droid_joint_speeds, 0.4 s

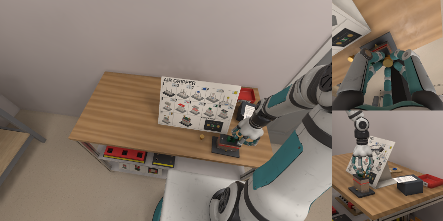R joints 19 17 135 0 29 154, 408 -119 137, 0 0 -100, -99 -13 0, 33, tips 0 -24 146, 23 -7 146, 14 20 147, -14 20 147, -22 -7 147. Torso joints 782. Base. Camera 13 198 867, 56 9 -82, 16 -99 0

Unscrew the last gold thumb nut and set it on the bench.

[0.00, 0.01, 0.00, -0.01, 0.00, -0.10, 0.87, 0.000, 0.015, 0.002, -0.013, 0.003, 0.002, -0.010, -0.014, 0.000, 0.010, -0.012, -0.001, 0.016, 0.006, 0.000, 0.000, 0.000, 0.000, 0.000]
